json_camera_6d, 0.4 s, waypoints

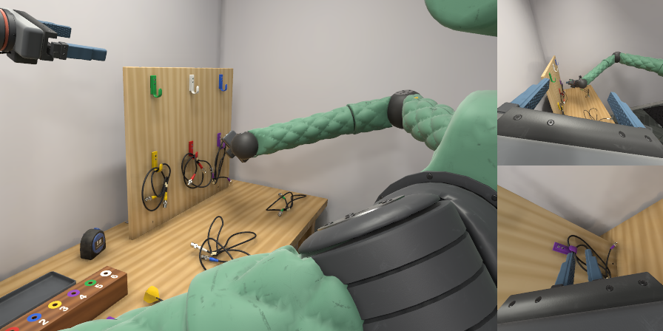R -60 -68 1375, -23 -3 97, 65 74 18, 21. L -306 -225 680, 58 -12 81, 74 50 -46, 110. Base. Camera 522, 5 -96 -27
{"right": {"position": [-0.060, -0.068, 1.375], "rotation": [0.720, -0.677, 0.154, 0.654, 0.736, 0.176], "gripper": 0.021}, "left": {"position": [-0.306, -0.225, 0.680], "rotation": [0.344, -0.860, -0.377, 0.738, 0.496, -0.458], "gripper": 0.110}, "base": [0.000, 0.000, 0.000]}

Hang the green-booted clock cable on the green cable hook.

{"right": {"position": [-0.053, -0.064, 1.375], "rotation": [0.711, -0.684, 0.167, 0.667, 0.730, 0.151], "gripper": 0.021}, "left": {"position": [-0.307, -0.225, 0.680], "rotation": [0.345, -0.859, -0.377, 0.737, 0.497, -0.458], "gripper": 0.110}, "base": [0.000, 0.000, 0.000]}
